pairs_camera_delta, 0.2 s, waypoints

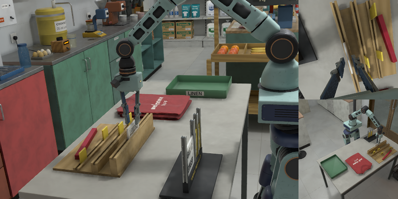R -68 74 1439, 7 95 32, -95 -3 31, 28. Base. Camera 1498, -7 -94 -33

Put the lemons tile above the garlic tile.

position x=+1 y=+13 z=+5 rotation rx=+0.0 ry=+0.0 rz=+0.1 | base forward=+0 left=+0 turn_left=+0.0
